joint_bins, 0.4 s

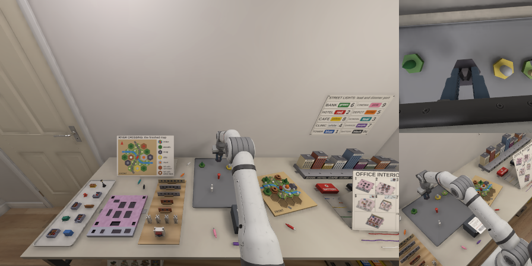R joints 0 58 62 1 49 -2, 805 5 99, 21 1 -98, 3 -100 0, 18. Torso joints 493. Base. Camera 14 151 770, 87 0 -50, 0 -100 0

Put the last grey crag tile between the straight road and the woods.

149 97 191 128 95 123 0 128 128 128 128
